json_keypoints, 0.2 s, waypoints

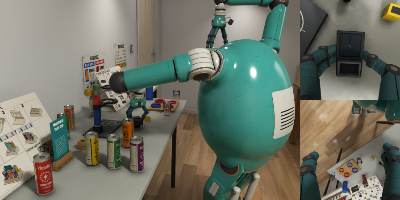R 243 -183 461, 0 0 -100, 0 100 0, 126, tips 0 -75 146, 12 74 147, -12 74 147. L 506 175 47, 24 -10 -96, -40 -92 0, 45, tips 0 31 144, 12 -31 146, -12 -32 146. Base. Camera -602 1010 523, 74 -62 -25, -64 -77 0
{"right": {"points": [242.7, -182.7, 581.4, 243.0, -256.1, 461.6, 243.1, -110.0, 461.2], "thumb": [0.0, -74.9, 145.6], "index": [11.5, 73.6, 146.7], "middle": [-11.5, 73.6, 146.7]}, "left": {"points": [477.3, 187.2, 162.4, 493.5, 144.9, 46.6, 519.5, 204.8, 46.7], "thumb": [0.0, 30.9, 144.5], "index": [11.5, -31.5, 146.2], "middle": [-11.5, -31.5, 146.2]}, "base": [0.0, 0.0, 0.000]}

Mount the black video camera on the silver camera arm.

{"right": {"points": [243.7, -183.8, 582.2, 243.8, -256.8, 462.2, 243.9, -110.7, 462.2]}, "left": {"points": [477.4, 186.3, 164.1, 496.6, 150.5, 48.3, 516.8, 197.1, 48.4], "thumb": [0.0, -9.5, 124.7], "index": [11.5, 1.6, 134.2], "middle": [-11.5, 1.5, 134.2]}, "base": [0.3, 0.5, 0.000]}
